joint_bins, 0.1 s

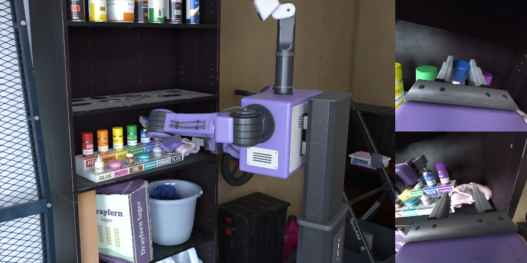R joints 94 47 48 133 -65 126 75, 504 -194 965, 98 -18 0, -18 -98 0, 55. L joints 89 9 66 75 -53 67 115, 704 -75 1052, 89 -37 27, -39 -92 0, 38. Torso joints 730. Base. Camera -499 1412 1422, 52 -83 -22, -85 -53 0

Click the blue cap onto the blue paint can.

128 128 128 128 128 128 128 149 129 127 129 127 138 120 125 77 128 128 128 128
